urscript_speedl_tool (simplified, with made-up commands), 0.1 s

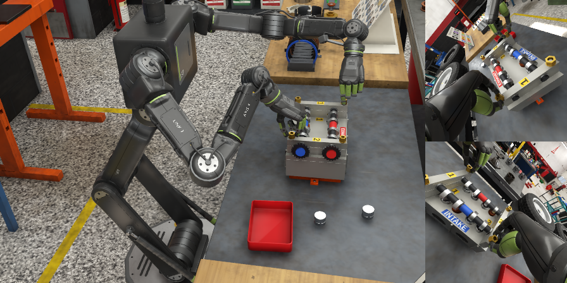R 175 857 1256, 0 100 0, 100 0 -7, 7, tips 15 31 124, 15 62 126, 6 43 74, -9 40 66, -21 39 59. L 371 855 1433, 0 100 0, 29 0 96, 6, tips 15 -31 124, 16 -62 126, 6 -43 74, -10 -40 66, -22 -39 59. Base. Camera 1026, -4 57 82, 100 7 0

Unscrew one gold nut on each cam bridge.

right: speedl(in_tool([0.001, 0.003, -0.001, -0.03, -0.01, -0.14]), a=5)
right: rq_move(254)
right: set_thumb([0.010, 0.092, -0.035])
right: set_index([0.020, -0.090, -0.040])
right: set_middle([0.001, -0.002, -0.024])
right: set_ring([0.000, 0.004, -0.020])
right: set_little([-0.002, 0.006, -0.020])
left: speedl(in_tool([0.000, 0.000, 0.000, -0.02, -0.01, -0.13]), a=5)
left: rq_move(255)
left: set_thumb([-0.005, 0.040, 0.013])
left: set_index([-0.005, -0.042, 0.014])
left: set_middle([0.000, 0.000, 0.000])
left: set_ring([0.000, 0.000, 0.000])
left: set_little([0.000, 0.000, 0.000])
set_base([0.000, 0.000, 0.00])
